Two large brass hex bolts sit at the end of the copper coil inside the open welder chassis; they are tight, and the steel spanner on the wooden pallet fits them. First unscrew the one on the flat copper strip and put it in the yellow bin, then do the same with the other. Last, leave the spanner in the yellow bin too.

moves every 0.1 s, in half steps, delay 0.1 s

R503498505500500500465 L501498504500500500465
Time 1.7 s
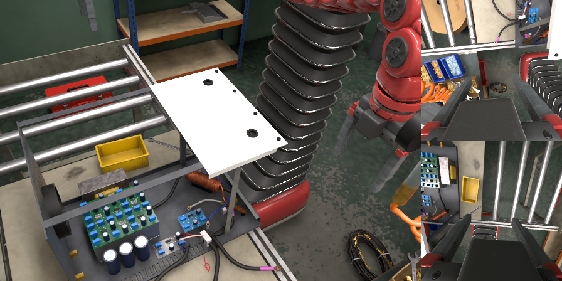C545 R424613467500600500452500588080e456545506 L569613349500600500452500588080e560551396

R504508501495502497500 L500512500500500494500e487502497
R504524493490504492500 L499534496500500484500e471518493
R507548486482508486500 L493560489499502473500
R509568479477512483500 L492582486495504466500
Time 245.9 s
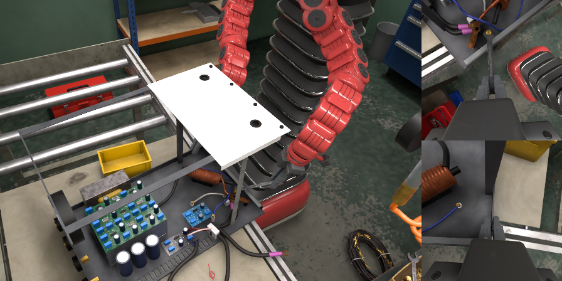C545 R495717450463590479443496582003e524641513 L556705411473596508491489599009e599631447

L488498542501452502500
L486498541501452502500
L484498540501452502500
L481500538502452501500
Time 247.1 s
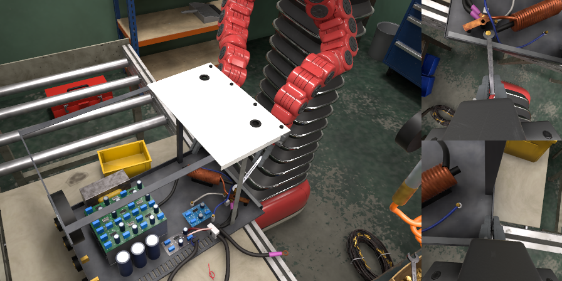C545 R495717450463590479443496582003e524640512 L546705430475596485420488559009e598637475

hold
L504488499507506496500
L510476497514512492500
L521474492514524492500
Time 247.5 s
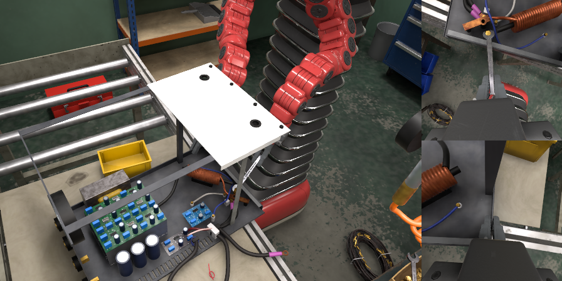C545 R495717450463590479443496582003e524640513 L546705430475596487420487558009e597637475

L532480487507536494500
L534490481501542498500
L533496475499544498500
L527496468499544496500
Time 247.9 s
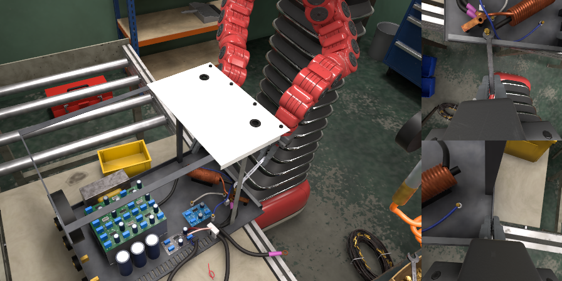C545 R495717451463590479443496582003e524641513 L550702427476597497432486572009e599634466

L524496467497542497500
L522496465497542497500
L521496463498542499500
L516496460498544499500
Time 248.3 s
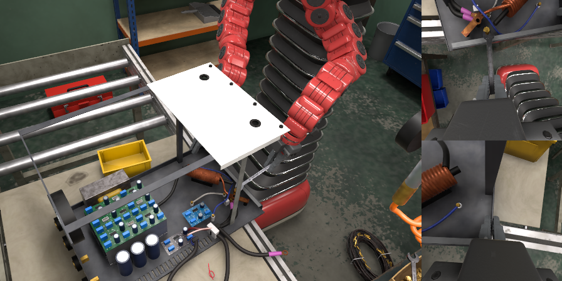C545 R495717451463590479443496582003e524641513 L554702421477597504454486588009e601631457

L514496461498542499500
L510494460496544499500
L508496461496542499500
L506496459496544499500
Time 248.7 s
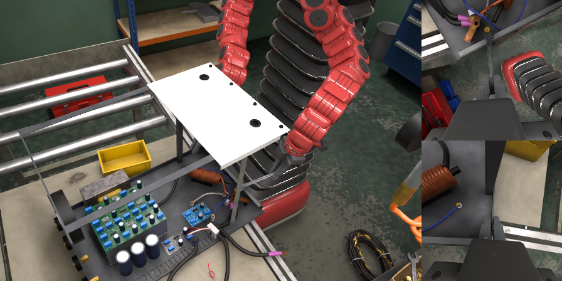C545 R495717451463590479443496582003e524641513 L557702414479597510480485597009e599629448

L501496458498544499500
L499494457497544497500
L497496464497540497500
L498494476498528499500
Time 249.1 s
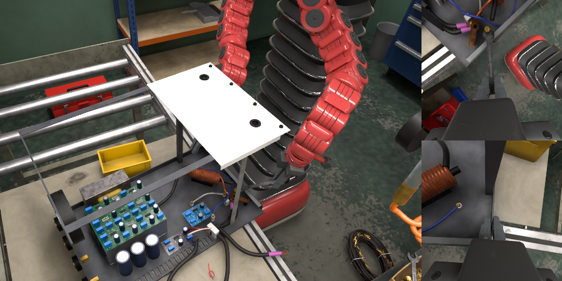C545 R495717451463590479443496582003e524641513 L557702407483597515507486599009e594627438

L497496490
L496500499
L492502502
L492506502499500502500
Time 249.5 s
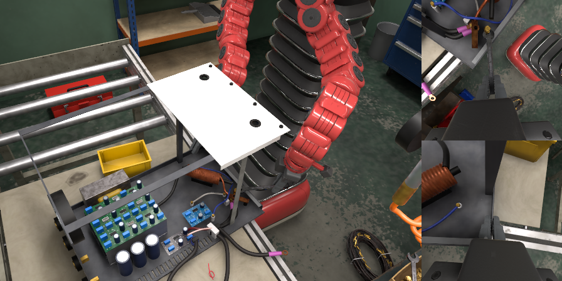C545 R495717451463590479443496582003e524641513 L557701403486598516519486597009e590626435

L490508501497500505500
L488512501498498509500
L490516503497494513500
L496512516499482511500
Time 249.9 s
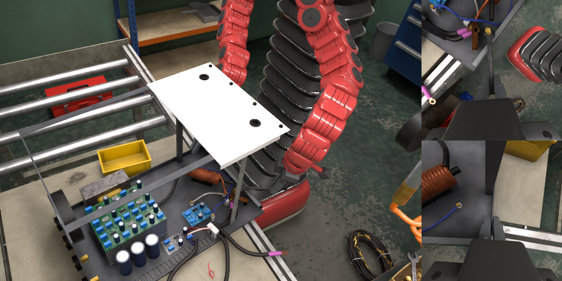C545 R495717451463590479443496582003e524641513 L556703403484597517521487597009e590627435

L504506530498466507500
L504498540499456502500
L501498543501452502500
L499498544503452503500
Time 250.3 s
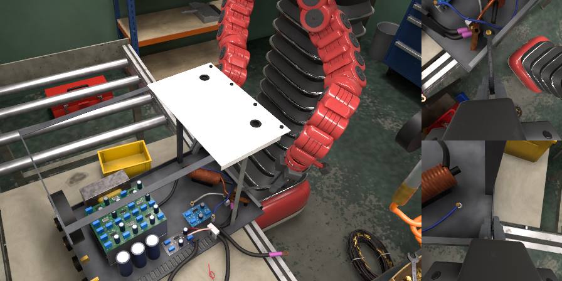C545 R495717450463590479443496582003e524640512 L555705407477597512505489599009e595629441

L495498543503452503500
L492498541501452502500
L490498542501452502500e520504551
L486498541501452502500
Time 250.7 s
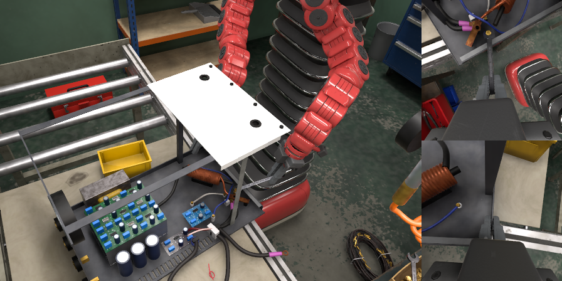C545 R495717450463590479443496582003e524640512 L555704414474596505477489597009e601631452

L484498540502452501500
L481498538502452501500
L478498535502452501500
L476500535501452502500
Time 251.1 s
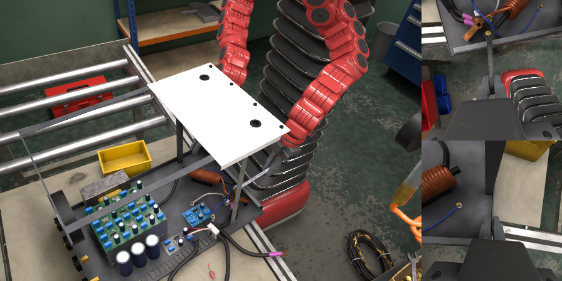C545 R495717450463590479443496582003e524640512 L552704421473596497450489586009e603632461

L474500534501452502500
L471500530501454502500
L472500526501456502500
L480500518501468504500
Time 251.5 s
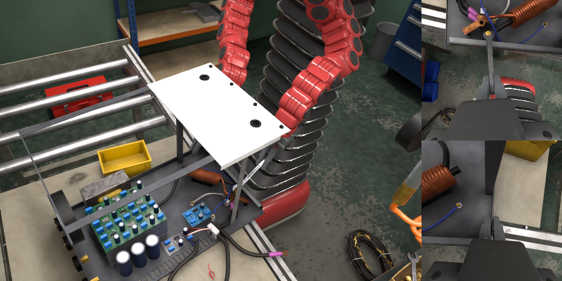C545 R495717450463590479443496582003e524640512 L548704427475596489427489568009e600635470

hold
L496498501
hold
hold
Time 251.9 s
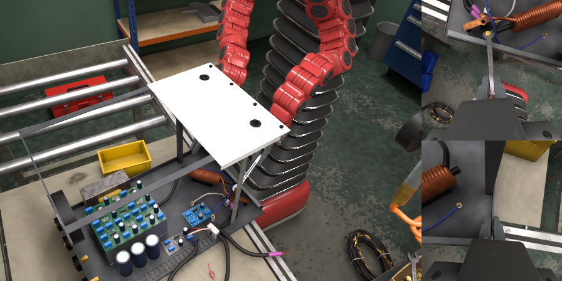C545 R495717450463590479443496582003e524640513 L546705430475596486419487557009e598637474

L504488499507506496500
L510478499513514493500
L521476494513526493500
L532482489507536494500
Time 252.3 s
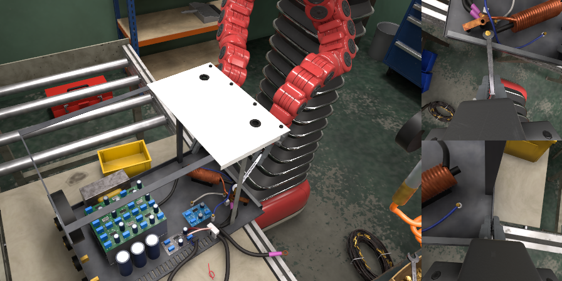C545 R495717451463590479443496582003e524641513 L546703429476597491421486559009e597636471

L535492483501542498500
L532496473499544498500
L529496468499544498500
L524496467497542497500
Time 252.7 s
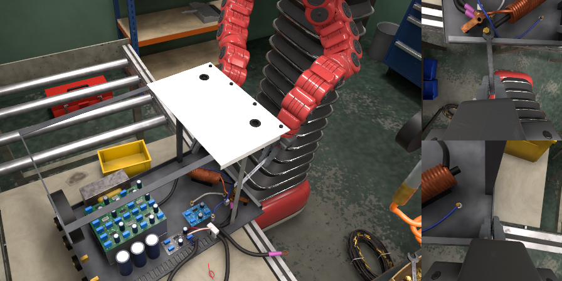C545 R495717451463590479443496582003e524641513 L551702426477597500437485576009e600633464

L522496465498542499500
L519496464498544499500
L514496461498544499500
L514498461498544499500
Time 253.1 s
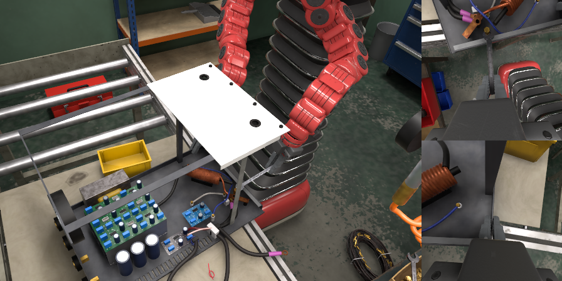C545 R495717451463590479443496582003e524641513 L555701420478597506460486591009e601630454

L510494460498544499500
L510496460498542499500
L506496459498542499500
L501496458498544499500
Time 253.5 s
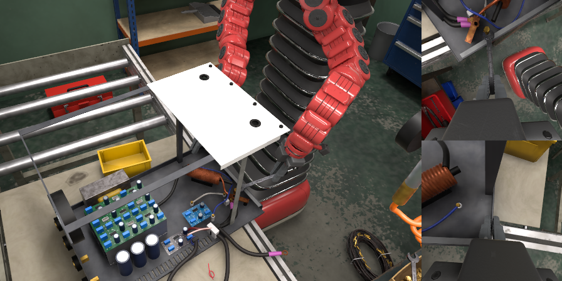C545 R495717451463590479443496582003e524641513 L557701413481597511486486598009e598628445

L499494459498544499500
L497496464496540499500
L498496476498528499500
L499498490
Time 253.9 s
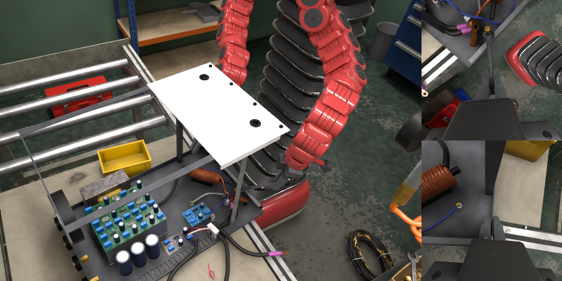C545 R495717451463590479443496582003e524641513 L557701405485598516513486598009e592626436

L496500499
L492502502
L490504503499500502500
L488508501499500504500
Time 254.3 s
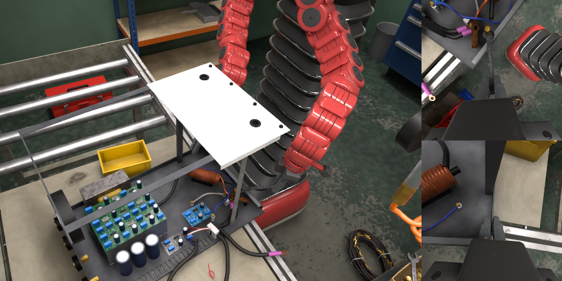C545 R495717451463590479443496582003e524640513 L556701403486598517519486597009e590626434

L490512501498500509500
L492514502497496511500
L500510515497482511500
L504504530498466507500
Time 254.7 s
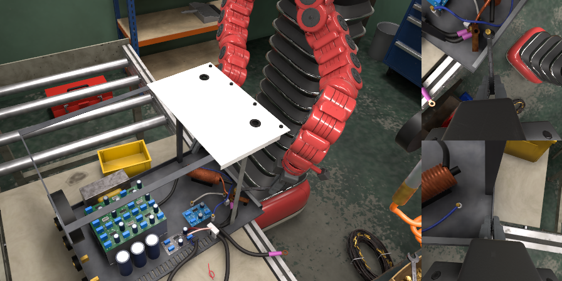C545 R495717451463590479443496582003e524641513 L555704403482597517520487597009e590627435

L504500540499456504500
L501498543501452502500
L499498544502452501500
L497498542502452501500
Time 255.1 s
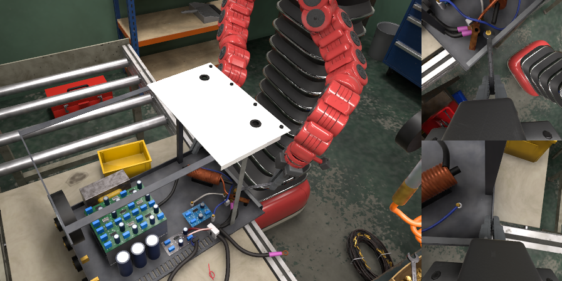C545 R495717450463590479443496582003e524640512 L555704409476597510498489599009e597629444

L492498541501452502500
L490498542501452502500
L486498541501452502500e515504550
L484498540502452501500e508506547
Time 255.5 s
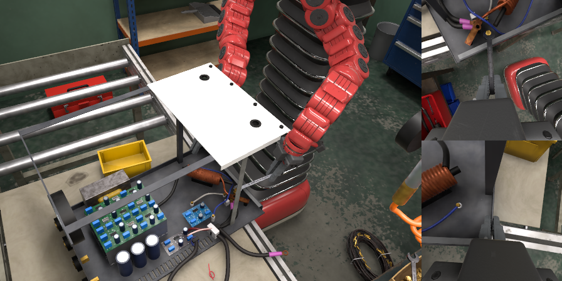C545 R495717450463590479443496582003e524640512 L554704417474597502466489594009e602631456

L481498538502452501500
L479498537502454501500
L476500535501454502500
L474500534501452502500
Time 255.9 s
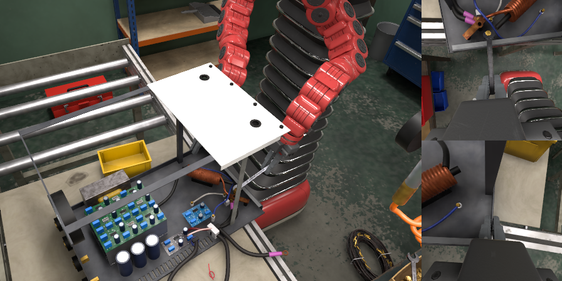C545 R495717450463590479443496582003e524641512 L551704423474596496444489582009e602632463

L471498530501452502500
L470498527501456502500
L478498518501468502500
hold
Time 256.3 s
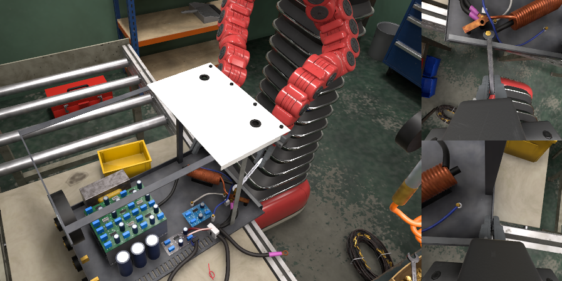C545 R495717450463590479443496582003e524641513 L547704429476596488423489563009e598636472

hold
L500498500
hold
hold
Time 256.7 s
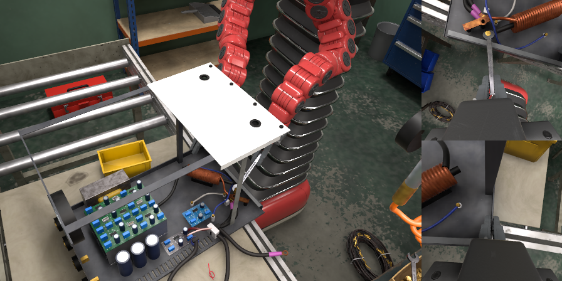C545 R495717450463590479443496582003e524641513 L545704430476596487419488557009e597637474

L505498488500514500500
L511496479501530498500
L514494467501540498500
L513494463499542498500
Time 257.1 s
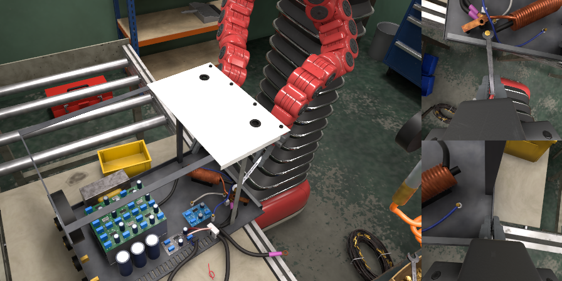C545 R495717451463590479443496582003e524641512 L547704428476597491426488566009e598636471

L511496462498542499500
L508496461498542499500
L508496461499542498500
L508498461499542498500
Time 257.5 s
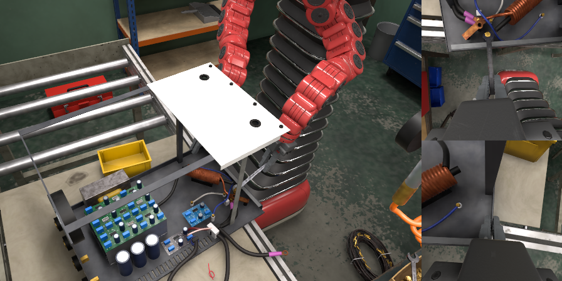C545 R495717451463590479443496582003e523641513 L551703422476597500448487584009e600632458

L508496461498542499500
L509496463498542499500
L511496464498542499500
L513494463498542499500
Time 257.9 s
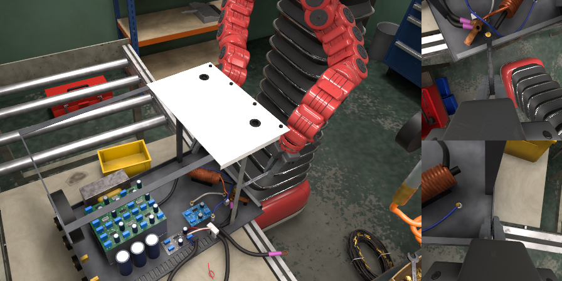C545 R495717451463590479443496582003e523641513 L553702415478597508473486595009e598630449

L516494467498540499500
L518492468497540497500
L520490468497538497500
R499498502 L514490467497538497500
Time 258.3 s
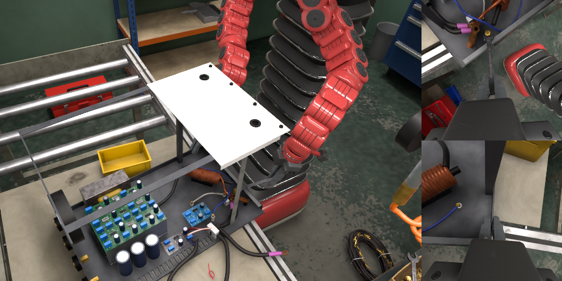C545 R495717451463590479443496582003e524641513 L555702410481597513495486599009e596628443

L510494468498536499500
L502494468497532497500
L499496482497524497500
hold
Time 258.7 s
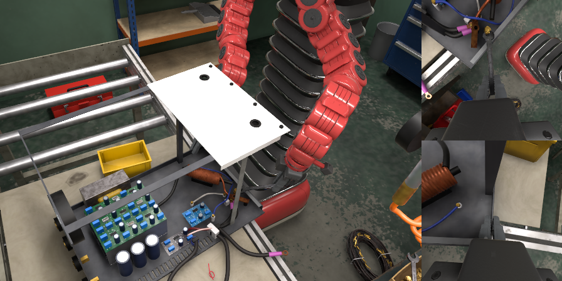C545 R495717450463590479443496582003e524641513 L557701404485597516516486598009e592626436

R499498504 L496500501
L495502503500500500500
L490506503501500502500
L490508501499500504500
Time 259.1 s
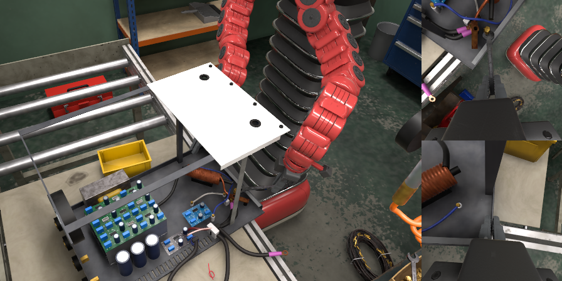C545 R495717451463590479443496582003e524641513 L556701403485598517519486597009e590626434

L492512500498498509500
L494514502497494511500
L495512514496482509500
L496508526497468505500
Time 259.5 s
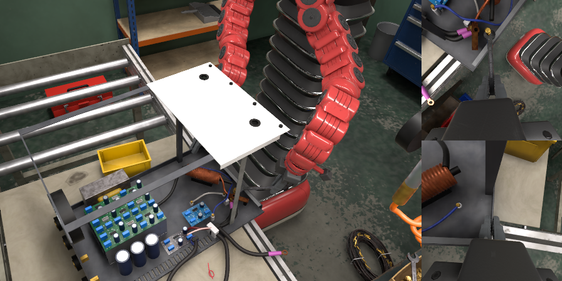C545 R495717451463590479444496582004e523641513 L556703404480597517520487597010e591627435

L495504536497456503500
L493502537497456503500
L491502527499466502500
hold
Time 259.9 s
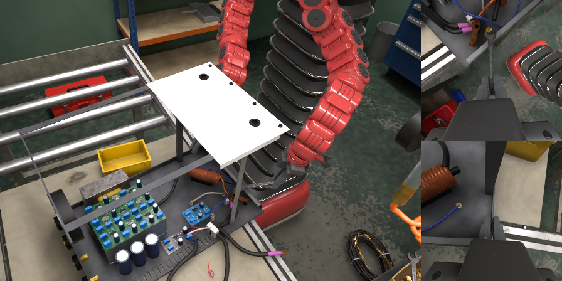C545 R495717451463590479444496582004e523641513 L557704410477597511498488599010e597629442

hold
hold
hold
L496496499
L503490503497496503500
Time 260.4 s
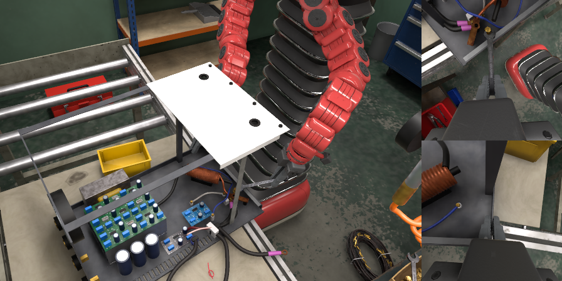C545 R495717451463590479444496582004e523641513 L557704411477597511494487599009e598629445

L512484507496494507500
L522482513495490512500
L529488523492484519500
R497498505 L532496529490478523500e563502574
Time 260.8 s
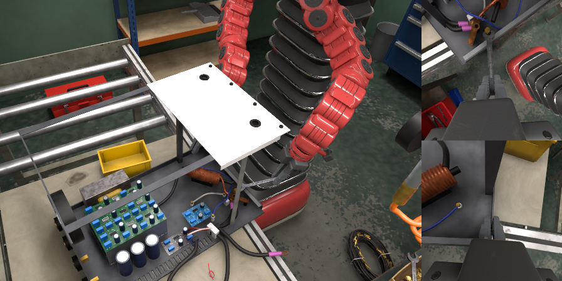C545 R495717450463590479443496582003e524641513 L558702411473596508491489599009e602628448

R496498509 L531504531486474526500e561506591
R493498514 L526506526482474525500e552506594
R490498523 L511510520476476519500e530512591
R484498533 L496512507469478508500e510516584
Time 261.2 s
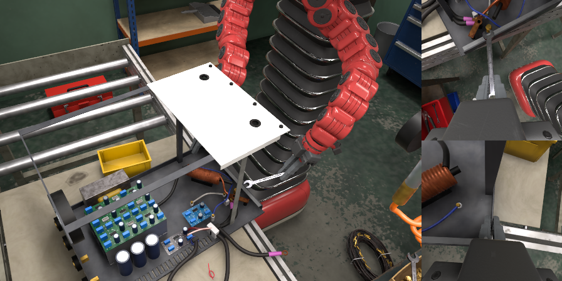C545 R495717451463590479443496582003e523641514 L564703416460591496478494597009e613629463

R478498543 L479510499463482500500e495514574
R476498550 L467504494460488496500e487514559
R473500553 L458496490463496491500e477516539
R473500553 L457486485469498485500
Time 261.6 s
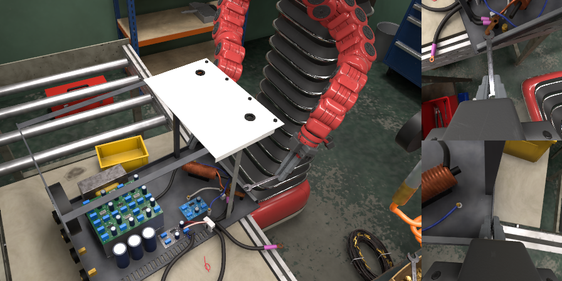C545 R492717457463590478443497582003e520642520 L561705416460588474467513594009e613631476

R474500550 L464468481489494480500
R475500548 L476446479507488480500
R478502543 L503428481525486483500
R483502536 L525416483533490491500
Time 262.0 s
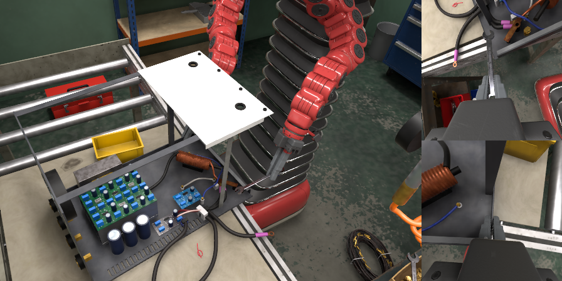C545 R487717466462590479443496582004e515644529 L554701413471588464466526590009e606634477

R487502528 L543412482532502504500
R491502519 L554418486526514514500e539462438
R496502509 L559428488516524523500
R499502504502502499520 L561438494507530527500
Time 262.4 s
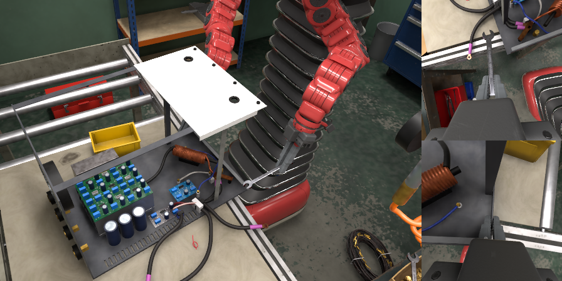C545 R484717472462590479444496583003e513644534 L560687410471594480465510593009e607628465

L561448503502532531500e569476494
R502500501 L558452507498532532500e568476499
R507490502 L551456511498528530500e560478499
R513474503 L540462512498522525500e546482494
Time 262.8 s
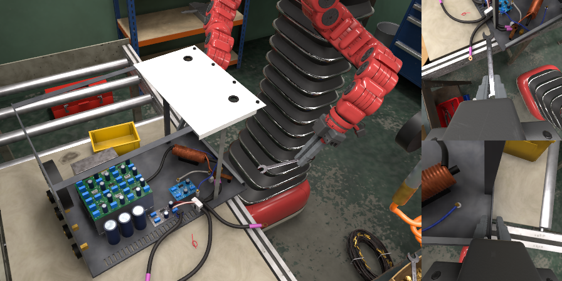C545 R484717472462590480444495583023e513644534 L571677410452587490482502598009e618624463

R527450501498498501500 L524476512500514516500e528488495
R544428495498496499500 L510486508
R560422476498490499500
R573422456499486498500
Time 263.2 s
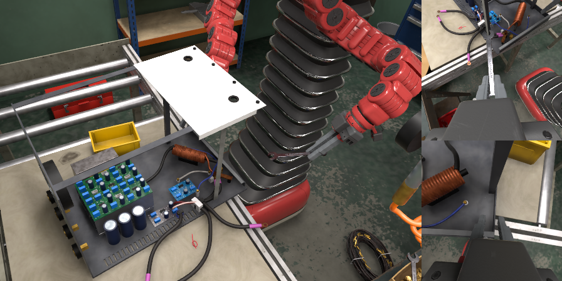C545 R488710471463590478443496582023e513642536 L576673411441581495492501600009e624621463

R583424437498484499500e525472448
R585428430498482499476
R586430427496482499500 L502498501501500502500
R588428425496482499500
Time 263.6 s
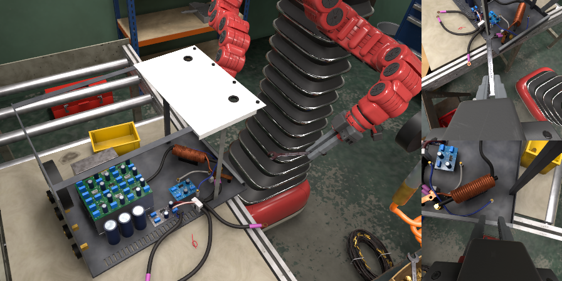C545 R503695460466590473435498576023e519637526 L576672411442581495492501600009e624621463

R588428427496484499500 L501496502
R587430429496484501500
R588428427496484501500
R589428431496484501500
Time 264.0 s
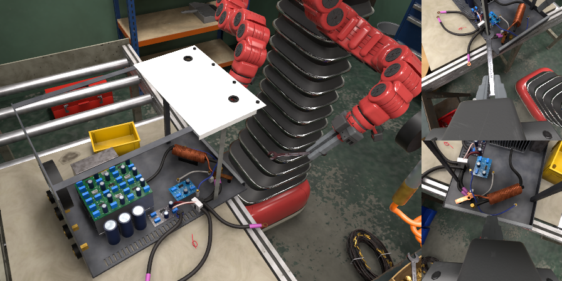C545 R516684448469589468428500570000e526632517 L576672411441581495492500600009e624621463

R588424435496486501500
R586424440496486501500
R578430450500490500500
R563440465504494501500
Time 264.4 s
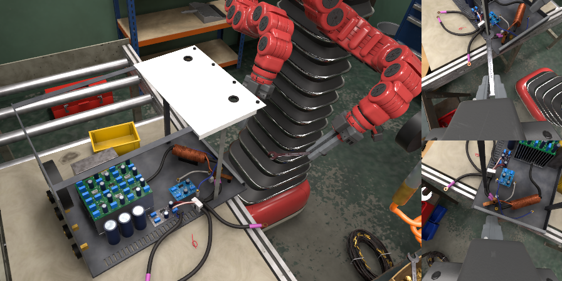C545 R532672436472589463422501563000e536625506 L576672411441581495492500600009e624621463

R540460481
hold
hold
hold
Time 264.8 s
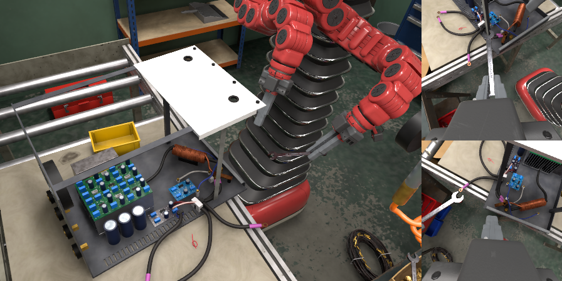C545 R541664431472589464420499561000e544619498 L576672411441581495492500600009e624621463

hold
hold
hold
R501500502
R501502502 L502496501
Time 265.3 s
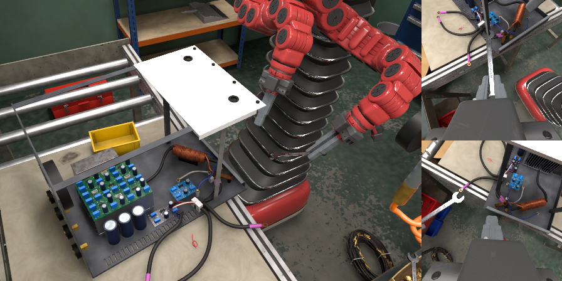C545 R541664431472589464420500561000e544619498 L576672411441581495492500600009e624621463

hold
hold
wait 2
R501502502 L501502504
R501512502e494512500 L501512502e500516500
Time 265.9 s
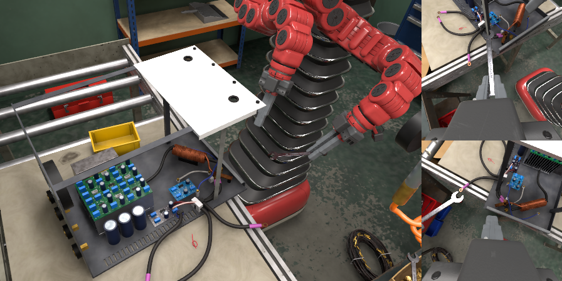C545 R541665430472589464420500561000e544619499 L576672411441581495492500600009e624621463

R501526504e494526500 L501526502e499530498
R501540504e496542499 L501540502e499544498
R501552504e500552500 L501550502e500550500
R501562502e501558502 L501560504e498558501
